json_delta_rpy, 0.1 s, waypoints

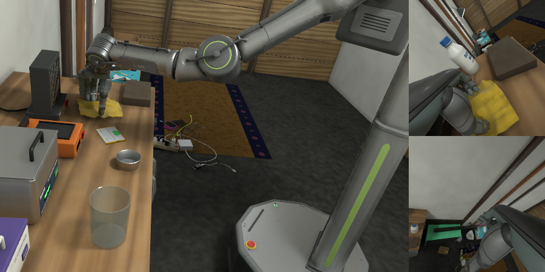R 673 -22 1725, 0 0 -100, 100 0 0, 114, tips 18 -13 147, 25 124 148, 5 125 149, -15 125 145, -33 123 122. L 741 483 817, 2 3 -100, -79 62 0, 72, tips 18 -10 148, 25 -100 149, 5 -100 149, -15 -102 145, -33 -105 130. Camera -11 1275 1365, 36 -79 -50, -85 -49 17

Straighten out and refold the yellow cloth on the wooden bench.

{"right": {"position": {"x": 1.1, "y": 0.1, "z": -0.8}, "rotation": {"roll": 0.1, "pitch": 0.0, "yaw": 0.0}, "thumb": {"thumb_x": 0.0, "thumb_y": 0.1, "thumb_z": 0.0}}, "left": {"position": {"x": -8.8, "y": 6.2, "z": -3.4}, "rotation": {"roll": 0.2, "pitch": 0.3, "yaw": 0.0}, "grip": 0.86, "thumb": {"thumb_x": 0.0, "thumb_y": 8.6, "thumb_z": 0.1}, "index": {"index_x": 0.0, "index_y": -17.1, "index_z": -0.8}, "middle": {"middle_x": 0.0, "middle_y": -14.4, "middle_z": -0.3}, "ring": {"ring_x": 0.0, "ring_y": -8.5, "ring_z": 0.0}, "little": {"little_x": 0.0, "little_y": -6.4, "little_z": -2.1}}}
